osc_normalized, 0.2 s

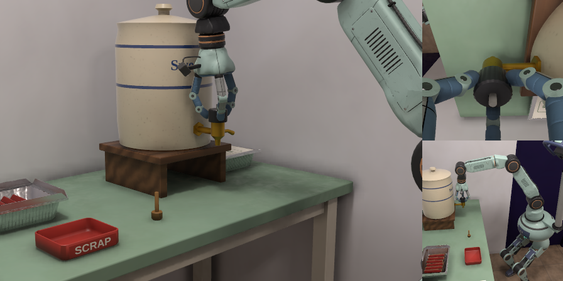R 468 -265 1019, -5 -11 -99, 56 -82 6, 35, tips 0 -25 146, 22 13 146, -22 14 146. Base. Camera 20 963 1202, 35 -92 -19, -94 -35 0

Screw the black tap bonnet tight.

[0.000, 0.000, 0.000, 0.001, 0.001, -0.010, 0.71, 0.000, -0.038, 0.022, 0.035, 0.021, 0.034, -0.045, 0.016, 0.034, 0.000, 0.000, 0.000]
